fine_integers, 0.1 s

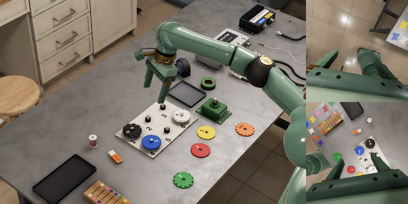R 666 -293 1060, 13 22 -97, 87 -50 0, 80. L 421 331 977, 0 0 -100, 0 -100 0, 110. Camera 58 810 2121, 36 -66 -66, -87 -50 2
66586,-29320,105963,-25947,-14950,-3319,8000,42133,33113,97687,-31414,4,10,11000

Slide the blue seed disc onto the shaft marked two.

66682,-29415,103498,-25954,-14945,-3321,8000,42201,33116,95334,-31419,-5,3,11000
